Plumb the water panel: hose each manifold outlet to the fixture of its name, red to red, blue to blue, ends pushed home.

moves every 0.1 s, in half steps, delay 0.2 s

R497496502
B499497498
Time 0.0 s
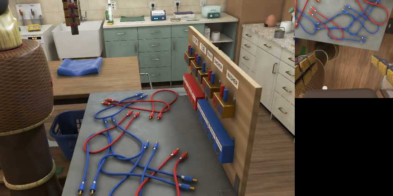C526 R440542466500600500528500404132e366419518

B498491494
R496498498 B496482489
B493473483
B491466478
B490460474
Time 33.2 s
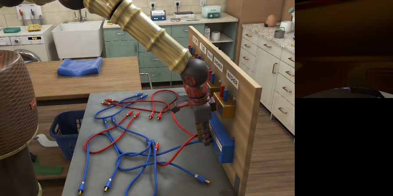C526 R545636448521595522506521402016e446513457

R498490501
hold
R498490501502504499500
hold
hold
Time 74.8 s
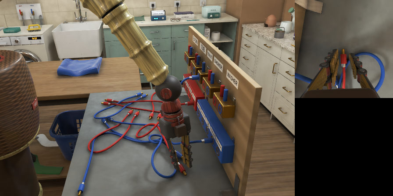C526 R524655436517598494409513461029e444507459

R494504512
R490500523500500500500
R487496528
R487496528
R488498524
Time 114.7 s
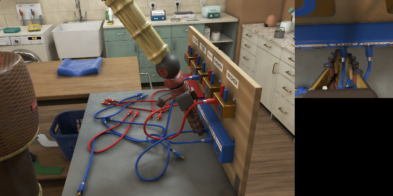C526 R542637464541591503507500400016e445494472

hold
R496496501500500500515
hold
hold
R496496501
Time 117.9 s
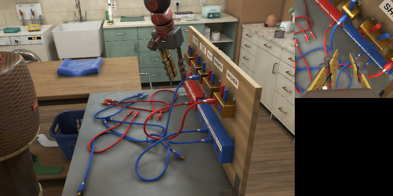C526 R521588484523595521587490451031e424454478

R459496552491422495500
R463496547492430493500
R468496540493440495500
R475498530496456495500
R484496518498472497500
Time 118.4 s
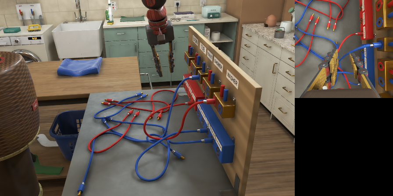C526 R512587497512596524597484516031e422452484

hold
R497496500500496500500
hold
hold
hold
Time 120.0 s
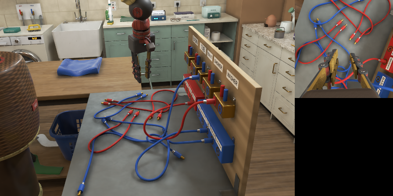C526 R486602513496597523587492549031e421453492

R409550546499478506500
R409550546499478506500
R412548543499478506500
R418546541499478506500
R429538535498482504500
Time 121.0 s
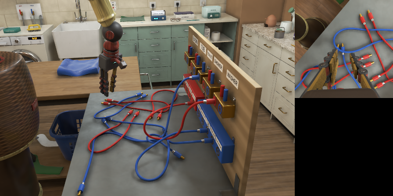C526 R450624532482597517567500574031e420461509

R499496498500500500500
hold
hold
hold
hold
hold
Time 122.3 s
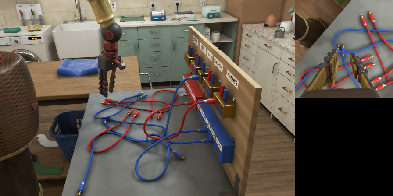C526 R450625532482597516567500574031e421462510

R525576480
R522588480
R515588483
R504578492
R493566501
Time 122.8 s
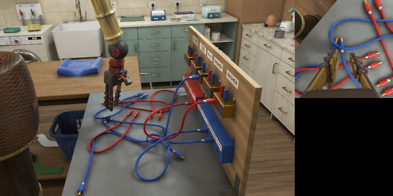C526 R455645528481597516567500574031e432480509

R491546505
R491530505
R491516505
R487508505
R483502511
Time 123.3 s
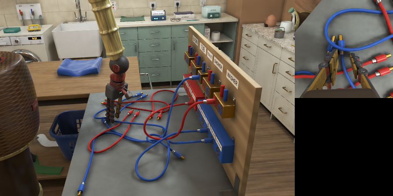C526 R454658529482597516567500574031e435490510

R480500513
R483500511
R489500506
Re523506507
R499498498
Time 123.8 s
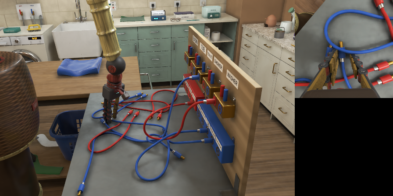C526 R450659532482597516567500574031e434491513

hold
hold
hold
R493496495
R490496490500500500469
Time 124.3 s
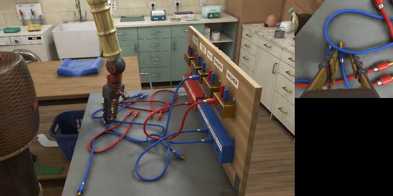C526 R450659532482597516567500574031e434491513

Re519502498
hold
hold
hold
R496498498
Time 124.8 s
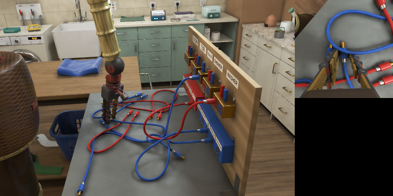C526 R450659531482597516567500574025e435490513

hold
hold
hold
hold
hold
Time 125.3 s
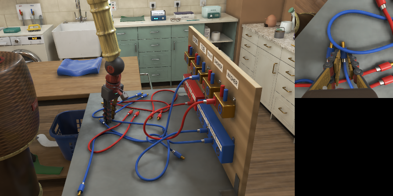C526 R449659531482597516567500574016e435490513

hold
R503496495
R507494489
R513490485
R517484479
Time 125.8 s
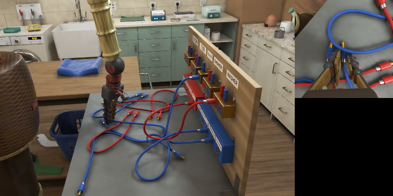C526 R450659531482597516567500574016e435490512

R521472476
R521460476500502500500
R517446474499508498500
R512438470496514498500
R503432465492528496500
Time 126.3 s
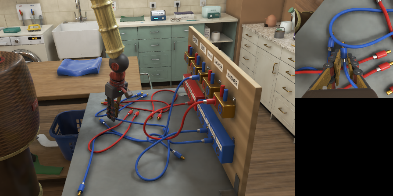C526 R456651525483597517569500573016e435484507

R497430457487540493500
R490430445481556492500
R486432437478568494500
R487440431478570497500
R489448427479568499500
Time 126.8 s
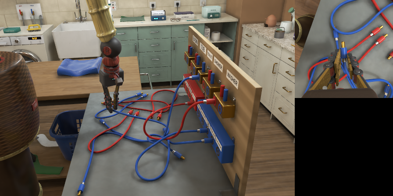C526 R455634513494599509592502539016e426465501

R493456417480568500500
R496460404483570501500
R501466390486570501500
R505472379490568500500
R507476375490566500500
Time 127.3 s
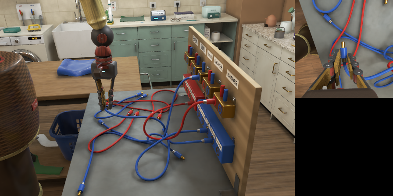C526 R454623490496600497597503477016e421454491

R509478376492564499500
R513480378493562501500
R519484378496558501500
R525488379497554500500
R530492380500550497500
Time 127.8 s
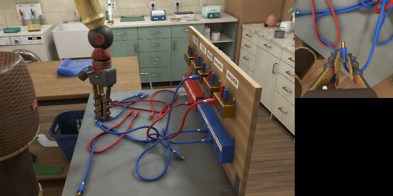C526 R457618459493600496570502428016e419453471

R534494382502546496500
R540496382503542495500
R543498390502538493500
R546500400504536492500
R556498423503532490500
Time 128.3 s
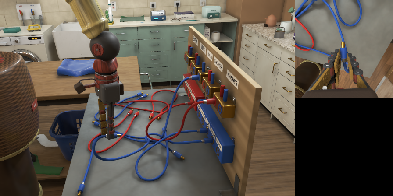C526 R467617428496600502536503407016e418459450

R566500445504526489500
R577504475505520486500
R587506498505514483500
R594508516504510482500
R598508525504508482500
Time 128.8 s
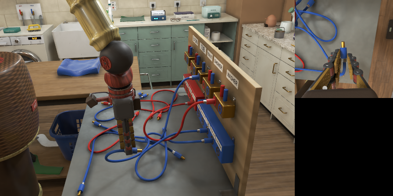C526 R486619415506600507514506401016e422468442

R596510529504508482500
R593514528505506483500
R587518531503504485500
R579522532503504488500
R567528534503502490500
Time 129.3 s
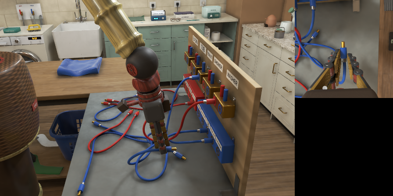C526 R511623421520598510508508401016e430479445

R560532534
R553532532
R551528529
R543522522
R534514517
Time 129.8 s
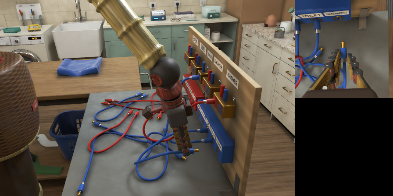C526 R527632428523597511507509401016e438493449

R524506512
R513502507
R505500503499500498500
R500498503
hold
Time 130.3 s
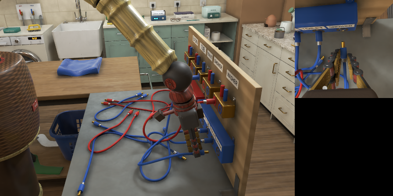C526 R534635430524597510508509401016e441499451

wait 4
R497494505
hold
R497496505
hold
R497496502
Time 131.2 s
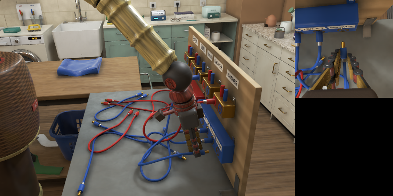C526 R534635431524597510508508401016e441499451

hold
R504492502500502500500
R517492502
R525490503500504500500
R528488503501504502500
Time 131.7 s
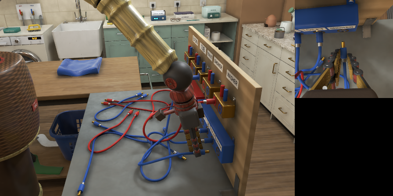C526 R535634431524597510507509401016e441500451

R524492504500504500500
R515498503
R508504504
R507502502
R507502502
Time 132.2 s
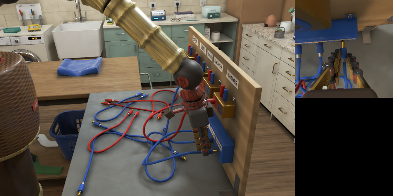C526 R541634431524597510504509400016e443505452

R507498502
R508496501
R512496503
R512496503
hold
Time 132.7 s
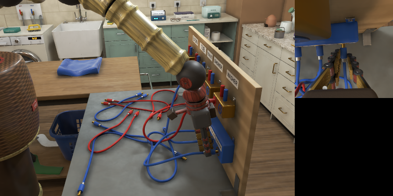C526 R543635431523597510504509401016e444508452

hold
R506494501
R512494503492500496500
R521494504484500492500
R528494506484500492500
R534494504493500491500
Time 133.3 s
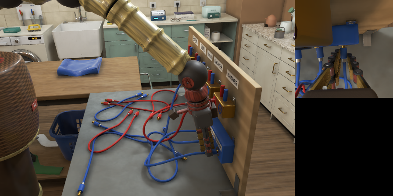C526 R544635432523597507504506400016e445509455

R534494501514500492500
R533494497532500493500
R532496495541502494500
R529494495535504493500
R527496502508504491500
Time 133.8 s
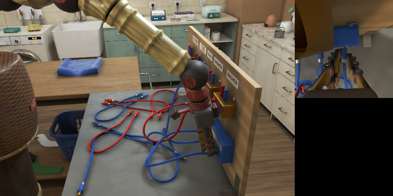C526 R545635431522596517506516402016e445519449

R523496507477506490500
R523494513459506489500
R521494511459502489500
R519494508471500489500
R515494506484500492500
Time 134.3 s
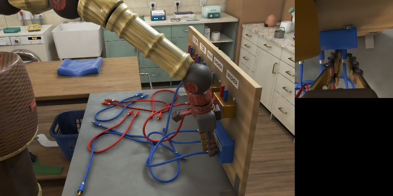C526 R546635432523597509504508400016e446512455

R507494502493500495500
R497496500496500498500
R496496501499500498500
hold
hold
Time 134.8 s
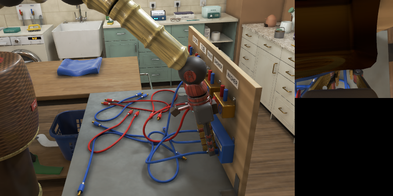C526 R546635432524597498504497400016e445507457

hold
hold
R496496501500500500514
hold
hold
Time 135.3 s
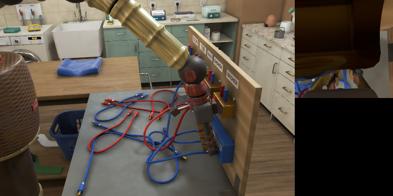C526 R546635432524597498504497400016e445507457

hold
R497494502
hold
hold
hold
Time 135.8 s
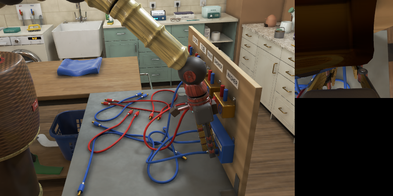C526 R546635432524597498504497400030e445506457

R495486504
R494474502
R494456502
R491444502
R492426503
R491412502
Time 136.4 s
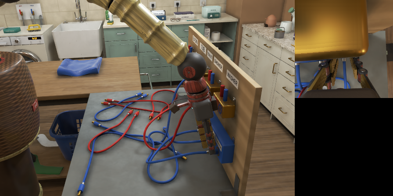C526 R545629432525597498504497400030e444500458

R490404503
R488402504
R489404506501498502500
R487406510501494502500
R483416524500486503500
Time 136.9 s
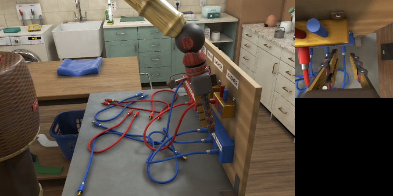C526 R543607433525597498504497400030e438482459

R476428541498476504500
R468446563498464507500
R463460580496452508500
R459476593495442509500
R456488603492436509500
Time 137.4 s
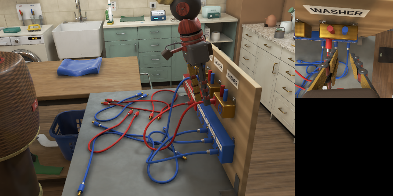C526 R538589442522598502525496403030e432468465

R454496607491434507500
R453496608491434507503
R453496608489434506500
R453496605490434503500
R455496604490434503500
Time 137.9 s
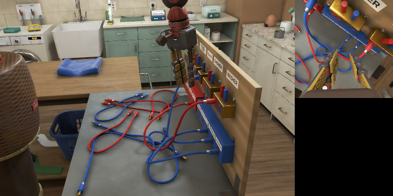C526 R527587469513599503575492434030e428460479

R455498604490434503500
R456498603490436500500
R457496597490438497500
R461496584493446498500
R471496566494456499500
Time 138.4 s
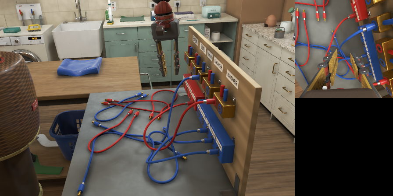C526 R516587497512599500599489488033e422453493

R479496544496470498500
R485498527499480498500
R491498512500490500500
hold
R498496497
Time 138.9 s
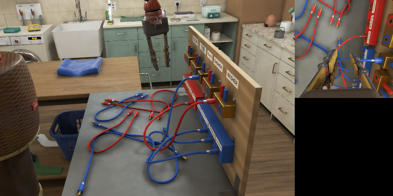C526 R510587511514599499597487520033e419451500

hold
hold
hold
R499496496
R498496494
R498496494
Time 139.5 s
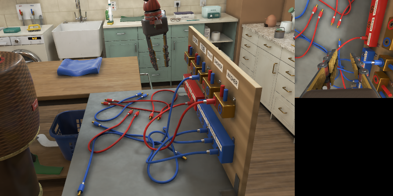C526 R510587511513599499597487520033e419451500

hold
hold
hold
R483498478502506499500
R470500458502512499500
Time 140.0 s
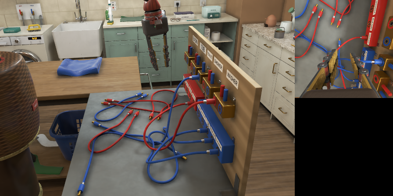C526 R510587511513599499597487520033e419451499

R467510455503512500500
R474522467501508502500
R484538482
R493546498
R498550504
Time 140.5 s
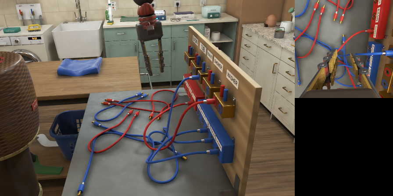C526 R504592503513599499598487512033e419450496

R497550505
R494548502
R493546501
R493548501
R496548501
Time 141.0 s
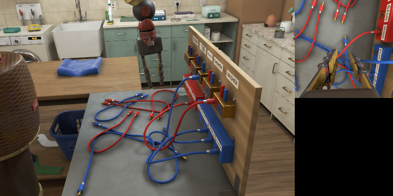C526 R503606504513599499598488512033e424458497

R497550502
R497548502
R496548501
R496546501
R496548501
